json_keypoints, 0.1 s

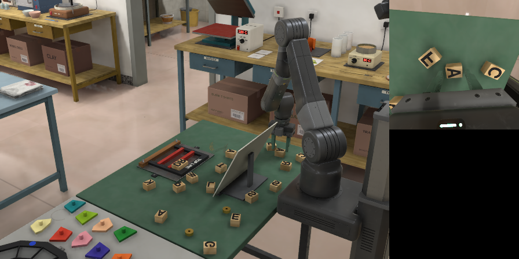R 355 -279 42, 0 0 -100, -99 -15 0, 54. Base. Camera -433 1418 1024, 54 -72 -43, -81 -59 -2
{"arm": {"points": [355.1, -279.2, 161.6, 391.7, -273.1, 41.7, 318.7, -284.2, 41.5]}, "base": [0.0, 0.0, 0.000]}

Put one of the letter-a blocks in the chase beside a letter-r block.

{"arm": {"points": [355.1, -279.5, 150.8, 391.8, -273.4, 30.9, 318.8, -284.5, 30.8]}, "base": [-0.1, 0.1, 0.000]}
